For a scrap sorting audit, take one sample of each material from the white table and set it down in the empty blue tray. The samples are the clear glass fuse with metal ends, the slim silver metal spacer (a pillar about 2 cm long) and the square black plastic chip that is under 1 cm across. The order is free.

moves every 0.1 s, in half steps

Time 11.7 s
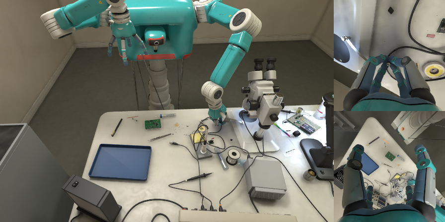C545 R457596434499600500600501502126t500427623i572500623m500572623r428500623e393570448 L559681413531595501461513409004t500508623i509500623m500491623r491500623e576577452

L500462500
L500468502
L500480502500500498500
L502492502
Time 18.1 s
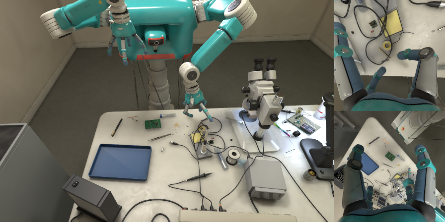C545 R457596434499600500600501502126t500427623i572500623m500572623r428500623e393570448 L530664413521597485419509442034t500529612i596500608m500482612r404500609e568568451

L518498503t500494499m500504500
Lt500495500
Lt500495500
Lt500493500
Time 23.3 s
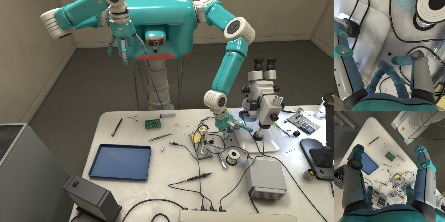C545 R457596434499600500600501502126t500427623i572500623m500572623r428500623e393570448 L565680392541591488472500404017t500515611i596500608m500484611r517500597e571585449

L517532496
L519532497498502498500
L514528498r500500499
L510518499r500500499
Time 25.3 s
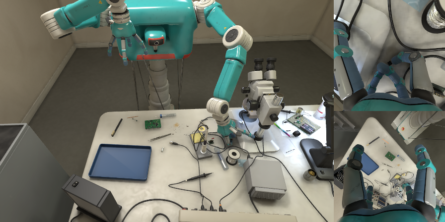C545 R457596434499600500600501502126t500427623i572500623m500572623r428500623e393570448 L569688391541590487471500404017t500515611i596500608m500485611r518500591e570593449

L500498502r500500499
L500500502r500500499
L500502500r500500499
Lr500500499
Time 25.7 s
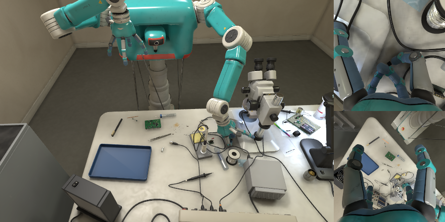C545 R457596434499600500600501502126t500427623i572500623m500572623r428500623e393570448 L569688391542590487471500404016t500514610i596500608m500485611r518500590e570594449

L500496502r500500499
Lr500500499
Lr500500499
Lr500500499
Lr500500499
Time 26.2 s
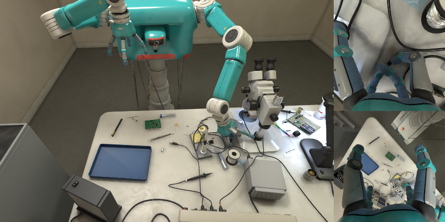C545 R457596434499600500600501502126t500427623i572500623m500572623r428500623e393570448 L569688391541590487471500404017t500515611i596500608m500485611r518500588e570593449

Lr500500499
Lm500501500r500500499
Lt500498501r500500499
Lr500500499
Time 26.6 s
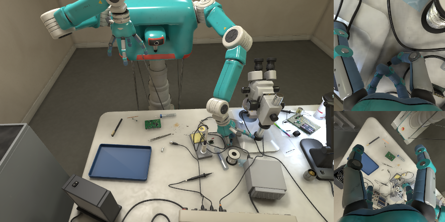C545 R457596434499600500600501502126t500427623i572500623m500572623r428500623e393570448 L569688391541590487471500404016t500514611i596500608m500485611r518500587e570593449

Lm500501500r500500499
Lt500498501m500501500r500500499
Lm500501500r500500499
Lm500501500r500500499
Lt500498501m500501500r500500499
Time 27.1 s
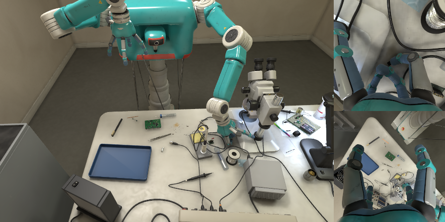C545 R457596434499600500600501502126t500427623i572500623m500572623r428500623e393570448 L569688391541590487471500404012t500512612i596500608m500486611r518500586e570593449

Lm500501500r500500499
Lm500501500r500500499
Lt500498501m500501500r500500499
Lm500501500r500500499
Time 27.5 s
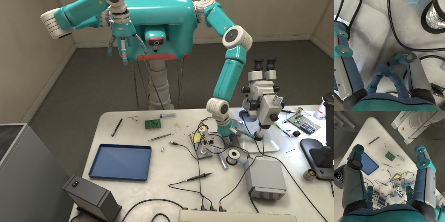C545 R457596434499600500600501502126t500427623i572500623m500572623r428500623e393570448 L569688391541590487471500404008t500509612i596500608m500487611r518500585e570593449

Lt500499501m500501500r500500499
Lm500501500r500500499
Lm500501500r500500499
Lm500501500r500500499
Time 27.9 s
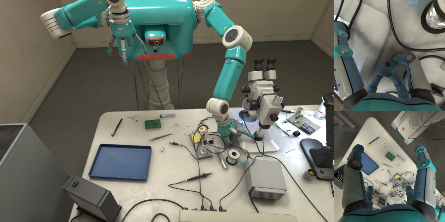C545 R457596434499600500600501502126t500427623i572500623m500572623r428500623e393570448 L569688391541590487471500404006t500508612i596500608m500488611r518500584e570593449

Lm500501500r500500499
Lm500501500r500500499
Lm500501500r500500499
Lm500501500r500500499
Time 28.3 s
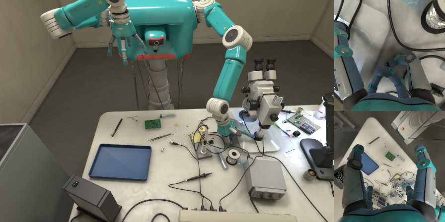C545 R457596434499600500600501502126t500427623i572500623m500572623r428500623e393570448 L569688391541590487471500404005t500508612i596500608m500489611r518500583e570593449

Lm500501500r500500499
Lm500501500r500500499
L502496502m500501500r500500499
L502490502m500501500r500500499
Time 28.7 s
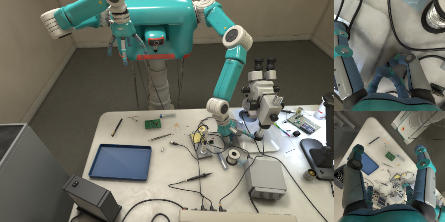C545 R457596434499600500600501502126t500427623i572500623m500572623r428500623e393570448 L569688391541590488471500404005t500508613i596500608m500490611r518500582e570593449

L500480502t500500501m500501500r500500499
L500470500m500501500r500500499
L500468500m500501500r500500499
L500470502m500501500r500500499
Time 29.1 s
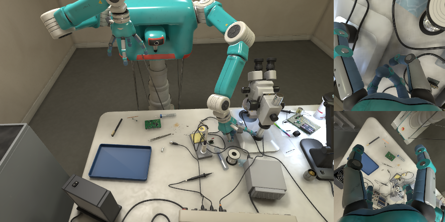C545 R457596434499600500600501502126t500427623i572500623m500572623r428500623e393570448 L569682391541590487471500404004t500508613i596500608m500491611r518500582e572589450

L500478502m500501500r500500499
Lm500501500r500500499
Lm500501500r500500499
Lm500501500r500500499
Lt500501501m500501500r500500499
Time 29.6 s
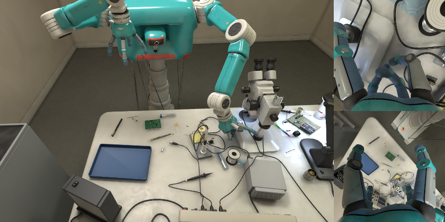C545 R457596434499600500600501502126t500427623i572500623m500572623r428500623e393570448 L569681391541590487471500404003t500508613i596500608m500492611r518500581e572587450

Lt500502501m500497502r500500499
Lt500502500m500497502
Lt500502500r500500499
Lm500497502
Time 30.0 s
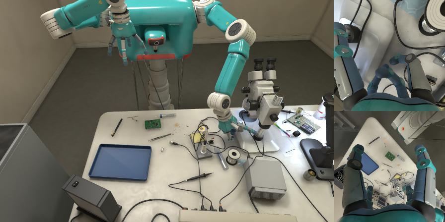C545 R457596434499600500600501502126t500427623i572500623m500572623r428500623e393570448 L569681391541590487471500404007t500510614i596500608m500490612r517500580e572587450

Lt500502500
Lt500502500m500497501
Lt500502500m500497501
Lt500502500m500497501
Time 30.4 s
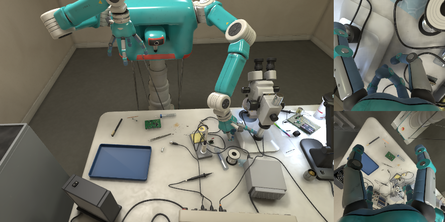C545 R457596434499600500600501502126t500427623i572500623m500572623r428500623e393570448 L569681391541590487471500404012t500512614i596500608m500487614r517500579e572587450

Lt500502500m500497501
Lt500502500m500497501
Lt500502500m500497501
Lt500502500m500497501
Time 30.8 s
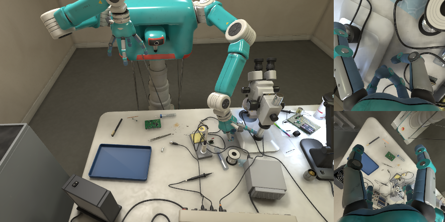C545 R457596434499600500600501502126t500427623i572500623m500572623r428500623e393570448 L569681391541590487471500404018t500515614i596500608m500484615r517500579e572587450

Lt500503501m500497501
L500504502500500502500t500503501m500497502
L500514500501500506500t500502500m500497501
L500522500501500506500t500502500m500498501
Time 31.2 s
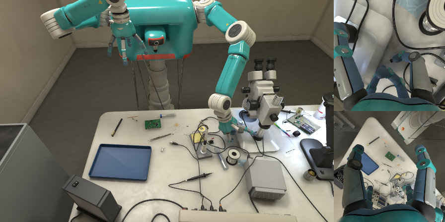C545 R457596434499600500600501502126t500427623i572500623m500572623r428500623e393570448 L569683391539591488471500404024t500518615i596500608m500481616r517500579e573589450

L502524500501500504500t500502500m500498501
L502520502t500502500
L502514502
L502508502m500499501
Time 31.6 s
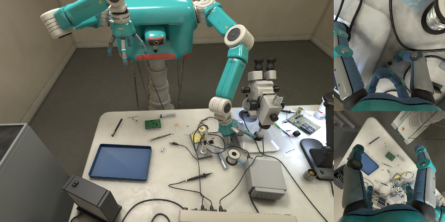C545 R457596434499600500600501502126t500427623i572500623m500572623r428500623e393570448 L569687391538592488471500404026t500520615i596500608m500480616r517500579e572593450

Lm500500501
Lm500500501
Lt500499500m500501501
Lm500501501
L502500502500500502500t500500501m500502501
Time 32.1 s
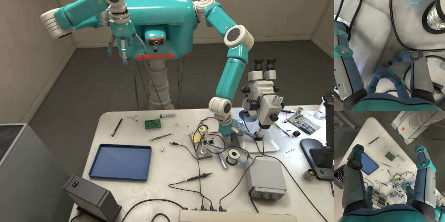C545 R457596434499600500600501502126t500427623i572500623m500572623r428500623e393570448 L569687391538592489471500404026t500519615i596500608m500480615r517500579e572593450

L504496503
L504494503
L502494502t500502502m500499501
Lt500501501m500497502
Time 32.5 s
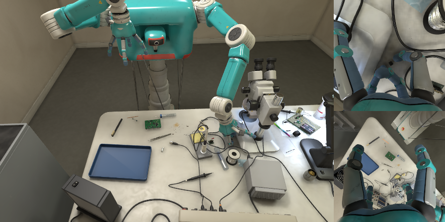C545 R457596434499600500600501502126t500427623i572500623m500572623r428500623e393570448 L570687391537592489471500404025t500520616i596500608m500482616r517500579e573592450

Lt500500499m500497502
Lt500498499m500500501
Lt500498502m500502500
Lt500495499m500502500
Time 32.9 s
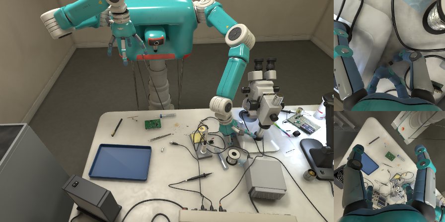C545 R457596434499600500600501502126t500427623i572500623m500572623r428500623e393570448 L570686391537592489471500404025t500519616i596500608m500481617r517500579e573592450

Lt500494498
Lt500494498m500502501
Lt500494497m500502500
Lt500494497
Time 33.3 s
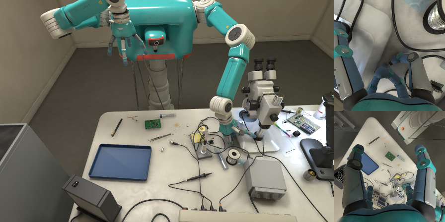C545 R457596434499600500600501502126t500427623i572500623m500572623r428500623e393570448 L570686391537592489471500404016t500513614i596500608m500483618r517500579e573592450

Lt500494497m500501500
Lt500494497
Lt500494497
Lt500494496
